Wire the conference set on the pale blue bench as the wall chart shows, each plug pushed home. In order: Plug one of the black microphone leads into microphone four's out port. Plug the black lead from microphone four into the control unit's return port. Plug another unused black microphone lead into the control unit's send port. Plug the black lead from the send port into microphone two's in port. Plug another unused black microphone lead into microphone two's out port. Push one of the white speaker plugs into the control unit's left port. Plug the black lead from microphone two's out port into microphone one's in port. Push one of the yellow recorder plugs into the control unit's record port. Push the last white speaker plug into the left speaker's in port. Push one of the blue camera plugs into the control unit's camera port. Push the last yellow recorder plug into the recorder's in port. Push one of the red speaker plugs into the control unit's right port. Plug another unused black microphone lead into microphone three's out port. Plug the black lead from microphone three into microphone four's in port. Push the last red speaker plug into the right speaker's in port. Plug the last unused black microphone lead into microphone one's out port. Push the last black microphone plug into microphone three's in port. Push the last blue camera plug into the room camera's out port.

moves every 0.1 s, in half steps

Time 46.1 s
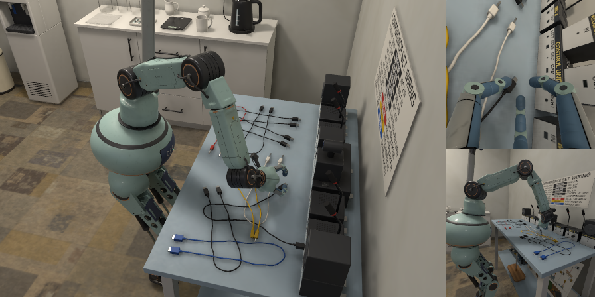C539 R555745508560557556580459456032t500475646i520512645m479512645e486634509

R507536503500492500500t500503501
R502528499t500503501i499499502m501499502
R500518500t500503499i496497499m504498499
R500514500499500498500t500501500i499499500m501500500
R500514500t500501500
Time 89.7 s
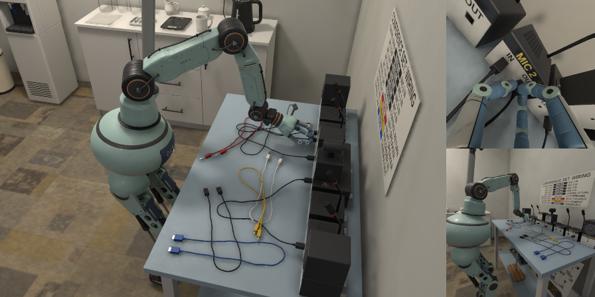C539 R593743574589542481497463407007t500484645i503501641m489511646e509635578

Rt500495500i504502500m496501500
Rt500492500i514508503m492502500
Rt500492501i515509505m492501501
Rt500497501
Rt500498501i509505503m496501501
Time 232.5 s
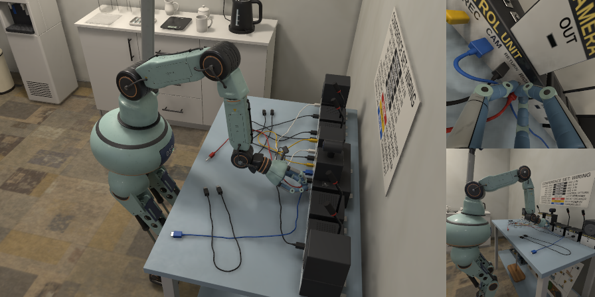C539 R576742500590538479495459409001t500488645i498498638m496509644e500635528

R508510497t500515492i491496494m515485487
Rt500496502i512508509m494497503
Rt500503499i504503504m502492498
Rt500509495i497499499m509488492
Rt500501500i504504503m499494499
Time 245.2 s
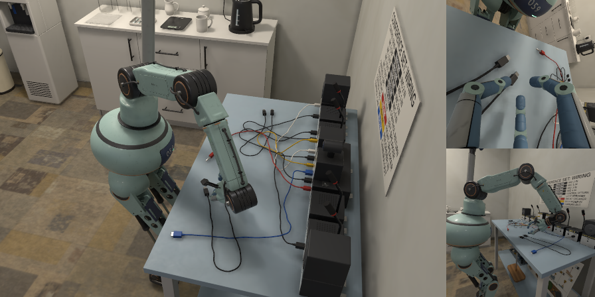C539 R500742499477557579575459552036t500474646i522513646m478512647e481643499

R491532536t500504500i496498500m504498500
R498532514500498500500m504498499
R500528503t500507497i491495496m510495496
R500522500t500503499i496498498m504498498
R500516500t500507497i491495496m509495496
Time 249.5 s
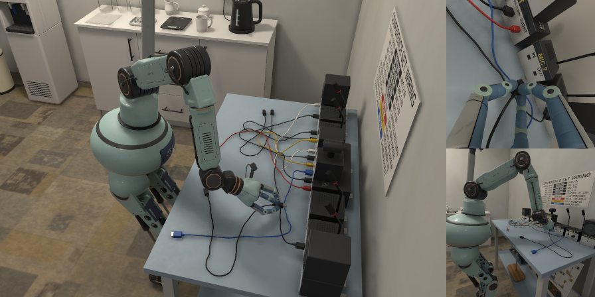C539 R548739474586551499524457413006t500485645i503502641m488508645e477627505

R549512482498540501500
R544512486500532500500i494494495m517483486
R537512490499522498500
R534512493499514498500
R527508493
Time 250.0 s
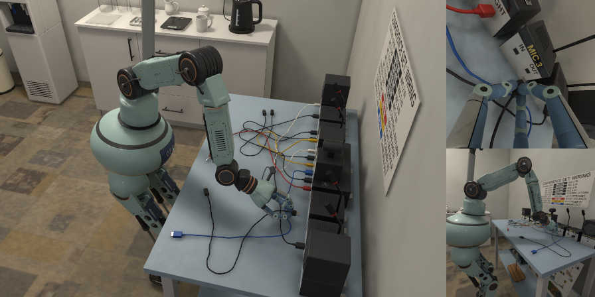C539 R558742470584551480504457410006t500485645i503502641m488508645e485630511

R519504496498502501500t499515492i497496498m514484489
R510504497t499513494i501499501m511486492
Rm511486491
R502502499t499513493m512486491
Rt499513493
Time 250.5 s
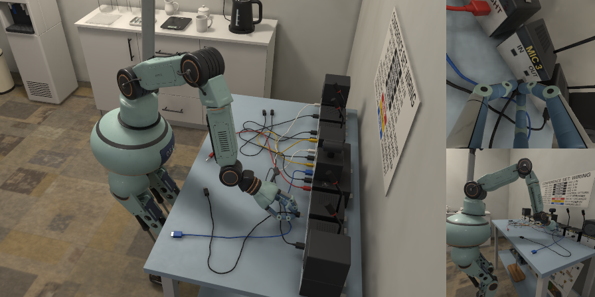C539 R560743470583551479504457410007t500485646i504502642m487508646e486631511

hold
hold
R503500500500500497500
R507502500501498494500
R509502499500496493500
R510502497500494493500
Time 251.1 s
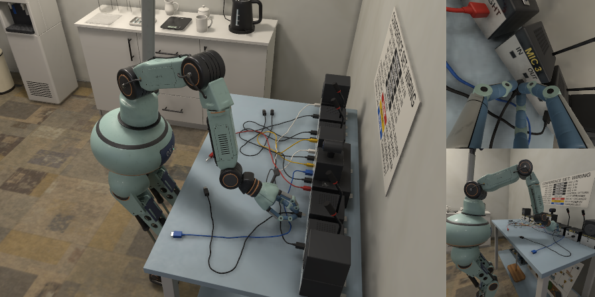C539 R562743470586547481504457410007t500486645i504502642m487508646e487633510

R510502497
R512500499500498497500
R512498499
R510500497
R510500497
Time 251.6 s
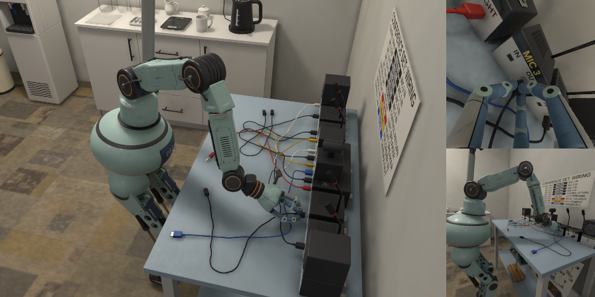C539 R565743469587546482505457410007t500486645i504502642m487508646e487635509

R512500496t499515492i498498499m514484489
R510500497t499517490i495497496m517482486
Rt499518490i494496496m518482485
Rt499518490
Rt499517491
Rt499518489i494496496m519481485
Rt499525483i485491488m527477475
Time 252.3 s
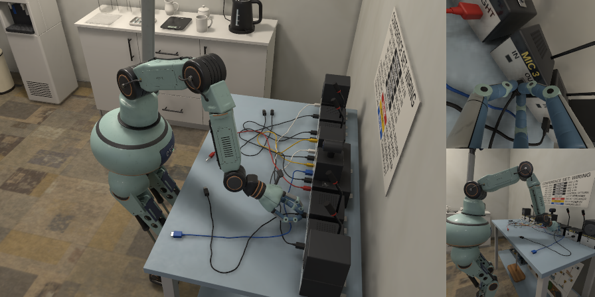C539 R566743469587546482505457410006t500486645i504501642m487508645e488636510

Rt499527482i484490487m528477474
Rt499526482m529476473
R504502499t499526482
R506502498t499526483
R509502499t499525483i484491487
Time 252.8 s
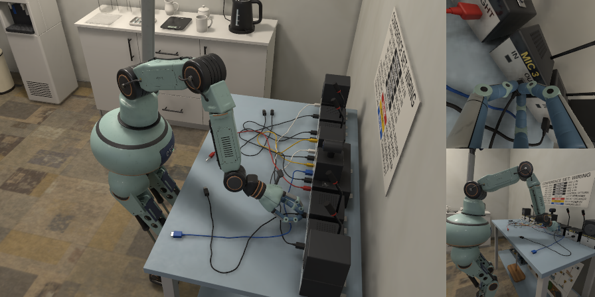C539 R566743469587546482505457410005t500487644i503501641m488509645e488636510

R513502498t499525484
R517502496
R519502496
R524502495
R524504495t499525483i485492488
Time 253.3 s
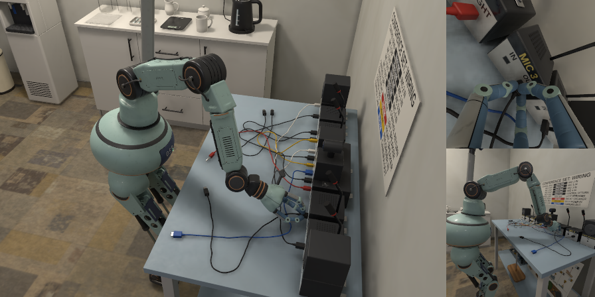C539 R568743468587546482505457410005t500486645i503501641m487508645e488636510

Rt500524485i480489482m530482475
hold
hold
R506504498
R496504501t500518489i484492487m524485483
R496504501t500506497i494497496m509494495
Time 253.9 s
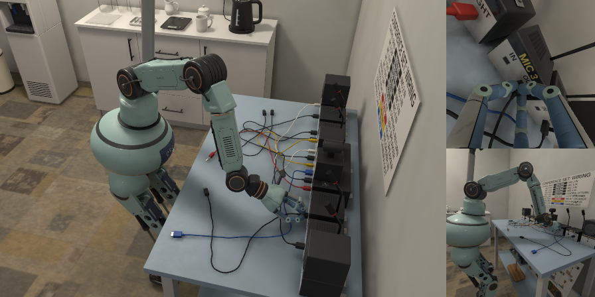C539 R567743469587546482504457410005t500486645i503501641m488509645e488636510

Rt500499500i501500500m499500500
R498502501t500497500i503501500m497501500
Rt500495500i504502500m496501500
Rt500493500i513508503m493502500
Rt500492501i513508505m493502501
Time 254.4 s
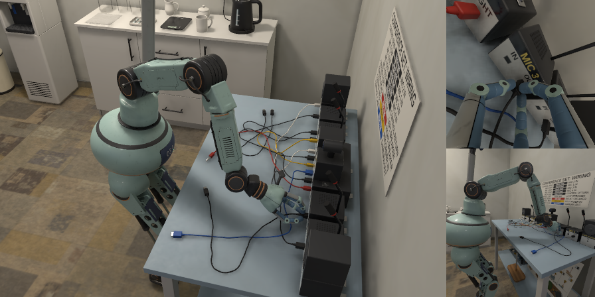C539 R567743469587546482505457410016t500481645i508504641m484511645e488636510

Rt500496501i511507505m496501501
Rt500497501i508505503m497501501
R496496501
R488494504t500496501i506504501m496502500
R479488505
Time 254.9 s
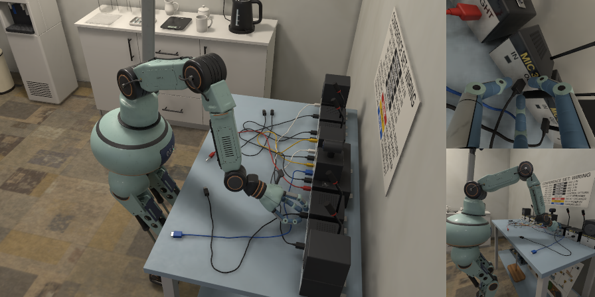C539 R566743469587546482505457410034t500475646i521512646m478513647e488635510

R470484507t500494500i506504500m495503500
R461480508500494500500t500496500
R453478509501486502500
R445480510501474502500
R441484510500462503500
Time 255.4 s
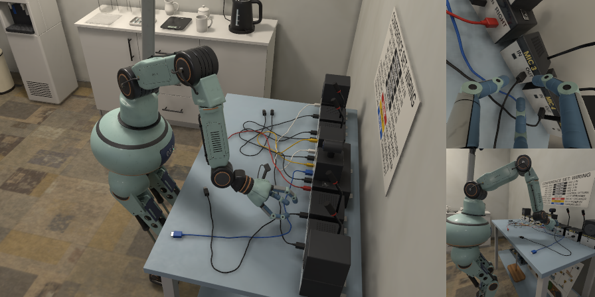C539 R554737472588547491514457411046t500469647i527516646m474516647e481629507

R440488509500456503500
R444492508501452502500
R446494507501450504500
R444496508501446504500
R446496507500444503500
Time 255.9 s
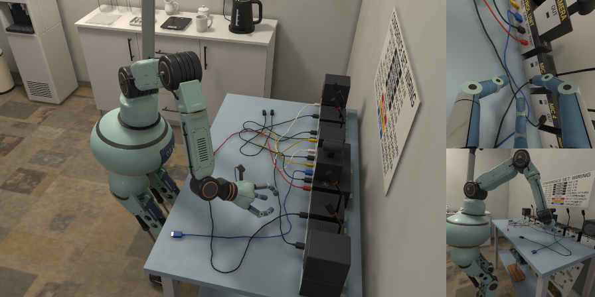C539 R539735475582549529552457426046t500469647i527516646m473516647e470629498

R447498506500442503500
R447500506498442504500
R450500506498444504500
R453498507498444504500
R450500506497442502500
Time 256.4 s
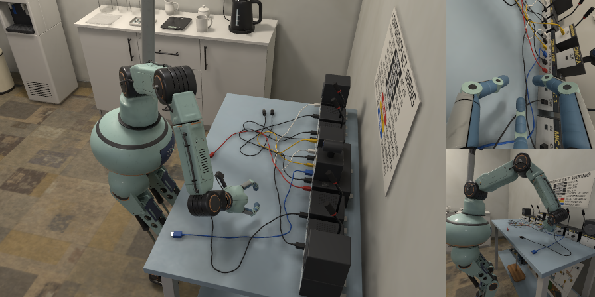C539 R524734478555553565583458463046t500469647i527516646m473516647e468637492

R451500508498442501500
R450500509498444501500
R451502511497444502500
R448502513497442502500
R444504515497444500500
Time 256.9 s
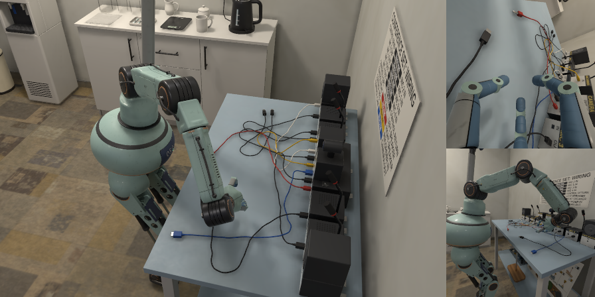C539 R509735482515555582590459511046t500469647i527516646m473516647e471644491

R442506515497444500500
R443508516497450500500
R448508517498460501500
R456512517498472501500
R464516516498480501500
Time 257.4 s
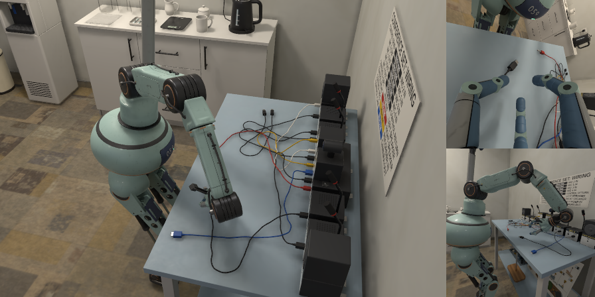C539 R493737486483557580579459546046t500469647i527516646m473516647e474643493

R477516512
R487512509500496500500
R495508506
hold
R500502500
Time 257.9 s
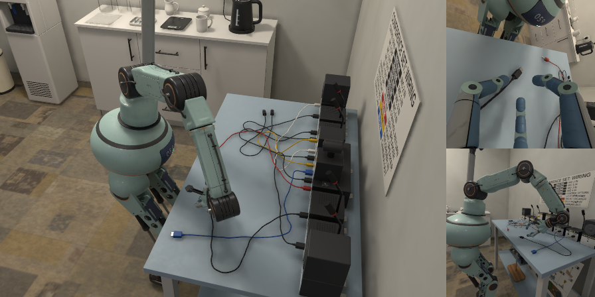C539 R490740488479557579576459550046t500469647i527516646m473516647e474643494

hold
hold
hold
R497500517t500502499i498499499m503498499
R493502532t500507498i493496498m508495497
R491506546t500505500i497498500m504498500
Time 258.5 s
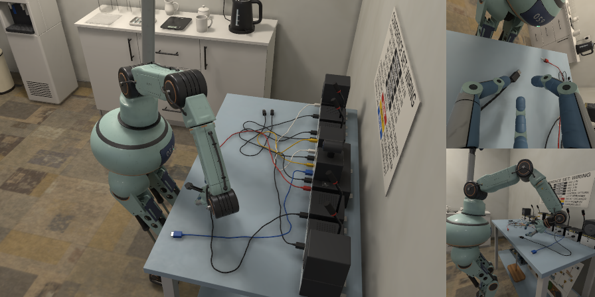C539 R489741493479557579577459550038t500473645i524514645m478513645e474641495

R488512553i498499501m502498501
R491526543t500502501i499499501m501499501
R494538526t500504501i498498501m503498501
R497538512t500504500i497498500m504498500
R500530503t500503500i496498500
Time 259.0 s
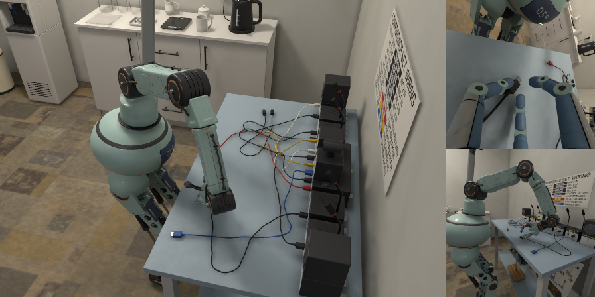C539 R487749501479557579577459550030t500478647i521512646m481511647e476641496

R500522500t500502499i498499499m503499499
R500514500t500507498i492496497m508496497
R500512500t500502499i498499499m502499499
R500514500t500505498i494496498m506496497
R500510500t500496501i502501502m496502502
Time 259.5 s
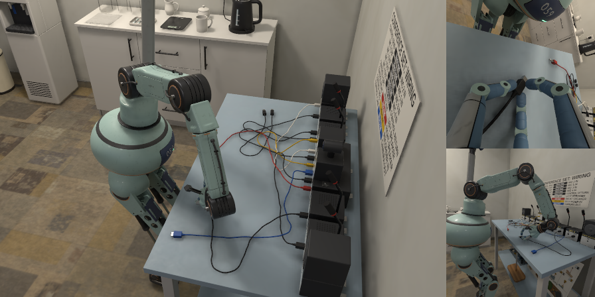C539 R487752501479557579577459550017t500484644i515509644m486510645e477644495

Ri500500502
R502506499i500500502
Ri497498501
R500508500i496498500
Rt500497502i498499499m499498500
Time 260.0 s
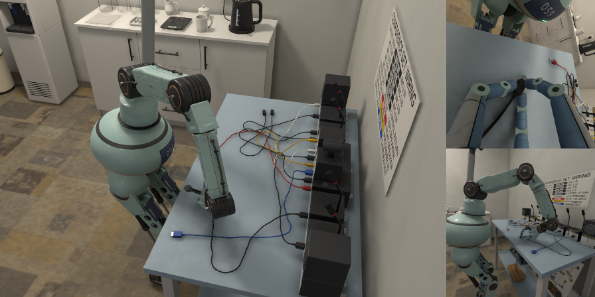C539 R487752501479557579577459549017t500485644i514508647m486511645e477645495

Rt500502500i492495495m506493497
Rt500507497i486492490m513489492
R503506500t500508496i485491490m515488491
Rt500508496m514488491
Rt500508497i490495495
Rm513488492
hold
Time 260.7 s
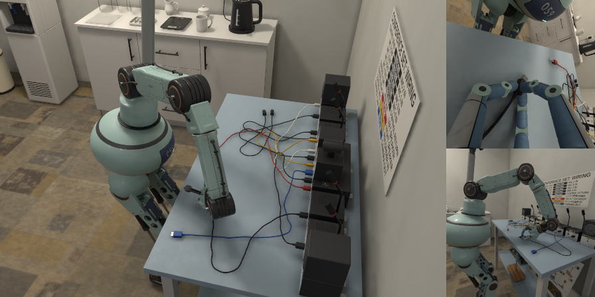C539 R487753501479557579577459550008t500486644i507503642m489510645e477645495

hold
R504488499
R508470494500506500500t500507497i492496495m511488492
R517454483500518500500t500505498i498500499m508491495
R529448472502530499500t500503499i503502502m504493497
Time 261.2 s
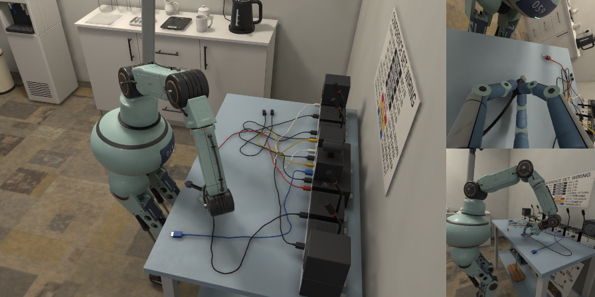C539 R490745499486557581581459542008t500485645i505502641m488509645e475641495

R541454461502542499500t500502499i504503503m503494498
R551466454503550500500t500505497i502501501m505492496
R552478453503554500500t500511494i492495494m511489492
R551486454502554499500t500515492i486492490m516487488
R546492457502554499500
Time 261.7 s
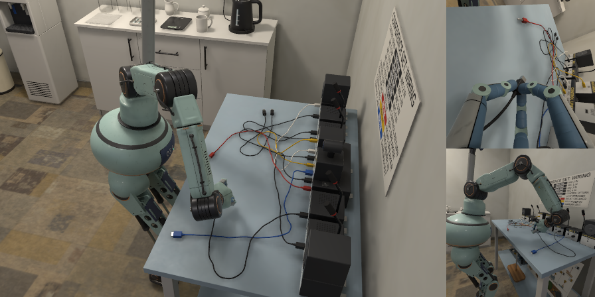C539 R504738486525556579591459501006t500485644i503502641m488509645e468638492

R544494459502554499500t500515492i490494494m517486488
R544498461502552499500i492495494
R544500461502554499500t500515492i492495495
R543502464500554497500
R543502467500552497500
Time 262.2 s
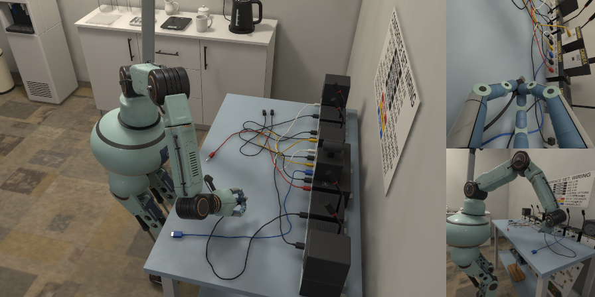C539 R517737475560554559580458457006t500485644i503502641m488509645e463636490

R544502466500554497500
R546502465500554497500
R546504465500552500500
R549506465500554500500
R553506467499554498500t500515492i493494495
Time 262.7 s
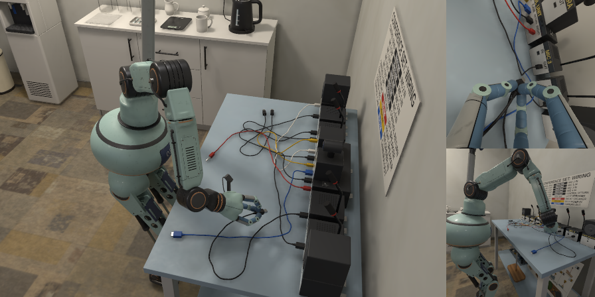C539 R531738464582552523549458424006t500485644i503502641m488509645e465632493

R554508466499554498500
R560510464499552498500
R563512465499548498500
R559514470499542498500
R553514477498534501500
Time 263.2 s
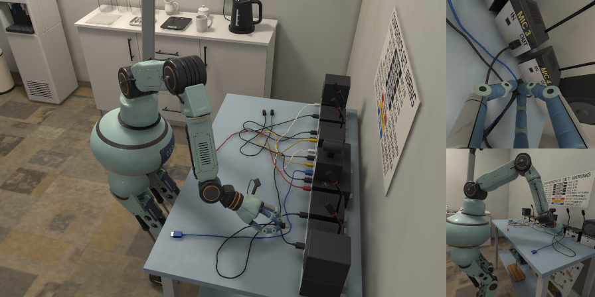C539 R547740454585551487512457410006t500485644i503502641m488509645e474632499

R546514482498522501500t500516491i494494495m517485487
R540512486500514500500
R527510490
R517506496t499514493i498495498m514487490
R509504499t499511494i501497500m511488492
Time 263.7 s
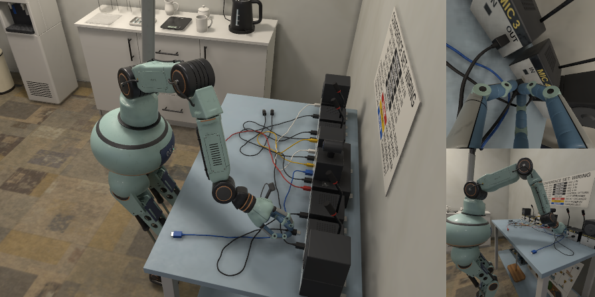C539 R555742450584551480504457410006t500485644i503501641m488509645e479636502

R504504499
hold
Rt499511494
hold
hold
R510502503500504490500
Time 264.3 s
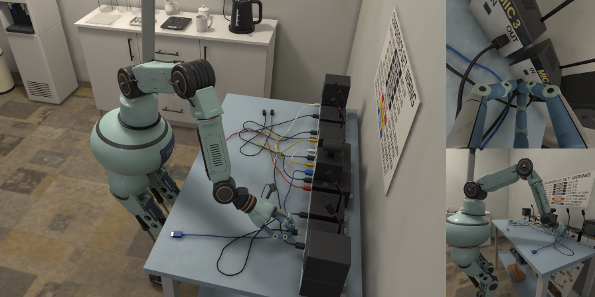C539 R556743450584550479503457410007t500485644i505501642m488509645e480636502

R516504506500508480500
R511504502500506486500t499512494i498499499m511487492
Rt500509496i493498496m513491492
hold
hold
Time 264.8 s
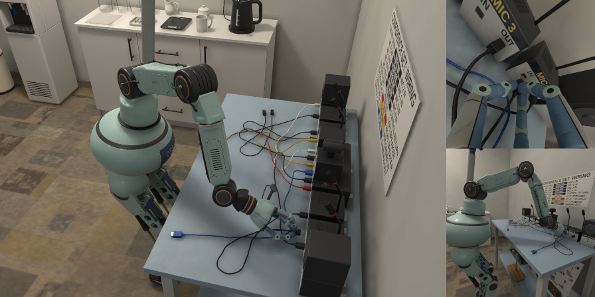C539 R558743451587543476497457410007t500485645i504501642m488509645e481640501

hold
R503500500
R507500500
R510500497
R510500497
R510498497
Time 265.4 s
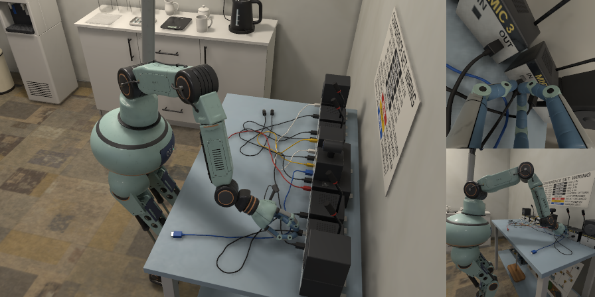C539 R559743450587543476497457410007t500485645i504501641m488509645e482640501

R510498497
R512500496t500512494i491496494m516488490
Rt500514493i489495492m518487488
Rt500515493i488495492m519486487
hold
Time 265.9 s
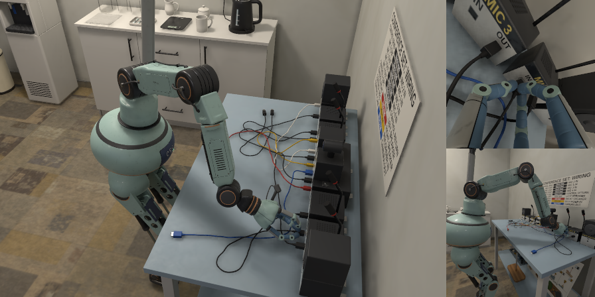C539 R561743450587543476497457410006t500486645i504501641m489509645e483641502

hold
Rt500520488i481490485m526482480
Rt500523486i479489482m529481476
Ri478489481m529480476
hold
R506502498t500523486
R508502497
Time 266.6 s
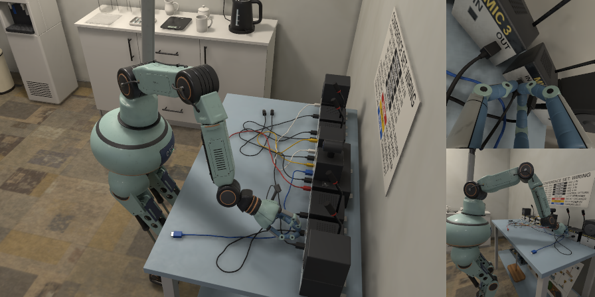C539 R561743450587543476497457410005t500486644i503501641m489509645e483641502

R510502497
R515504497
R518504494
R521504495
R523504494
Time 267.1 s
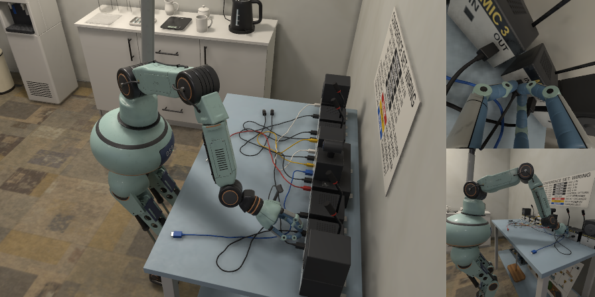C539 R563743450587543476497457410005t500486644i503501640m489509645e483641502

R518502494
hold
hold
R506504498
R497504500t500518490i485492488m523485483
R496504501t500506497i494497496m508494495
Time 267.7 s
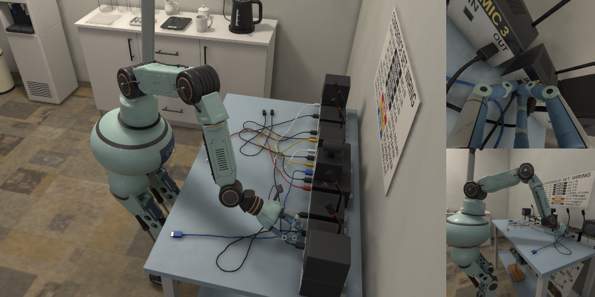C539 R563743450587543476497457410004t500486644i502500640m489509645e483641502

Rt500499500i501500500m499500500
Rt500497500i502501500m497501500
Rt500495500i504502500m496501500
Rt500492501i513508504m493501501
Rt500492501i514509504m492501501
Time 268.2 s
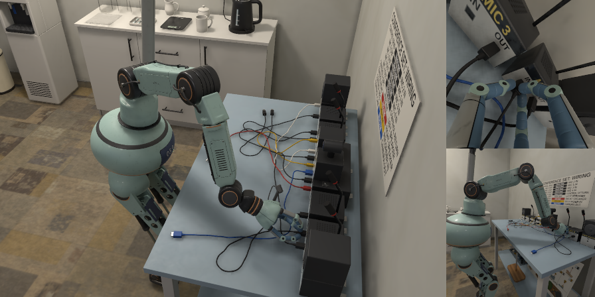C539 R562743450587543476497457410015t500480645i507503641m485511645e483641502

Rt500496501i512508504m492501501
Rt500497501i509506503m491502501
R494496502
R487494502t500496501i506504502m491503501
R478488504m493503501
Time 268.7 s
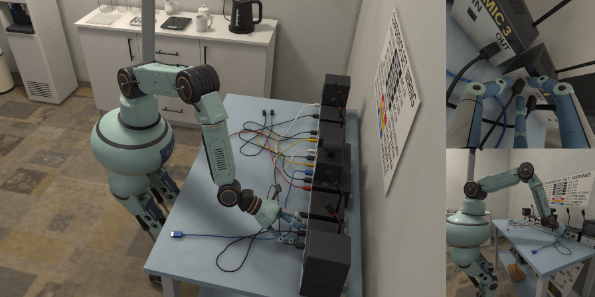C539 R561743450587543476497457410036t500474647i521512646m475513646e482640502

R475484506t500497500
R482490506i502501500
hold
Rm501500500
R502498499m504499500
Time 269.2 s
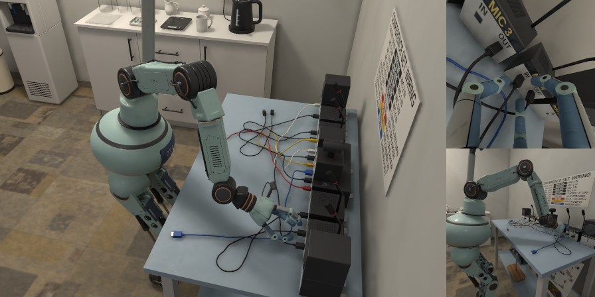C539 R557741451587543476497457410044t500471647i525514647m471515647e481637502

Rm505499499
hold
R497498502t500498500i502501500m500501500
R485492506500496500500
R472484513500492500500t500498500m498501500
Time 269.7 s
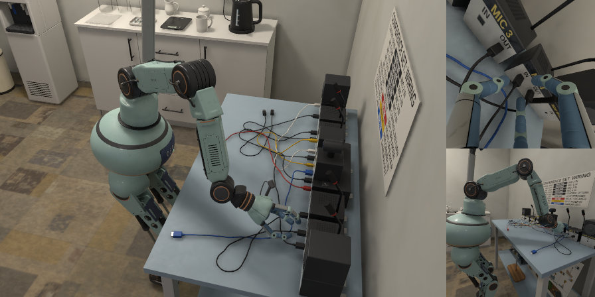C539 R555739452588543478498457410044t500470647i526515647m474515647e480636502

R462482520500482500500
R458482527500470500500
R451486535501458502500
R447490543501450502500
R450494543501446502500
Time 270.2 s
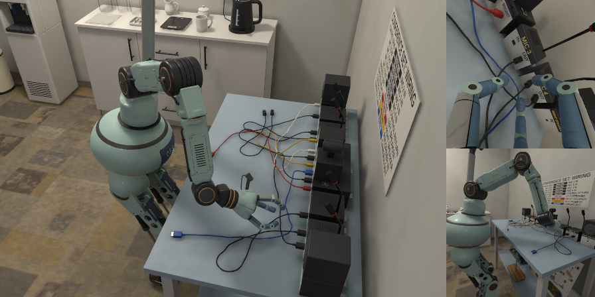C539 R543735462590544508529457415046t500469647i526515647m473516646e471632498

R454496543501442502500
R459498542500442503500
R460500541500442503500
R465500540500442503500
R466500539501444502500
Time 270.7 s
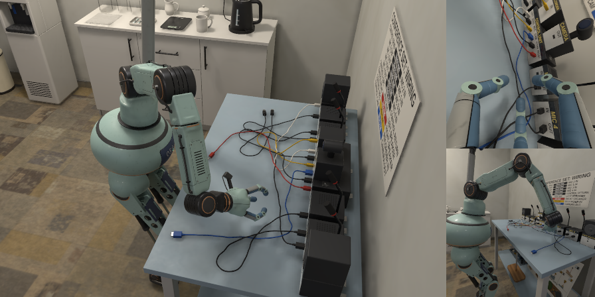C539 R532735475573546551569457442046t500469647i526515647m473516646e467636493

R471500538500444503500
R472502537500444503500
R474500539498442501500
R476500539498442501500
R478500538498444501500
